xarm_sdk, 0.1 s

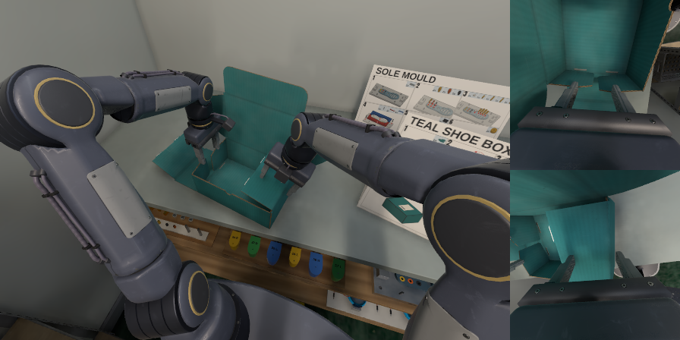R 413 120 119, 4 28 -96, -13 -95 -28, 78. L 450 358 108, 1 0 -100, -99 13 -1, 64. Base. Head 23 50. Camera 43 31 631, 59 25 -77, 39 -92 0
right.set_servo_cartesian([413.4, 120.0, 119.1, -163.9, -0.2, -7.6])
right.set_gripper_position(600)
left.set_servo_cartesian([449.7, 357.6, 107.6, -179.4, 0.3, -97.5])
left.set_gripper_position(493)
base.move(0.0, 0.0, 0.0)
head.move(22.7, 50.5)

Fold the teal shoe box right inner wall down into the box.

right.set_servo_cartesian([412.7, 119.1, 120.5, -163.8, -0.2, -7.5])
right.set_gripper_position(601)
left.set_servo_cartesian([448.8, 357.6, 100.7, -179.8, 0.2, -97.5])
left.set_gripper_position(495)
base.move(-0.1, -0.1, 0.0)
head.move(22.7, 50.4)
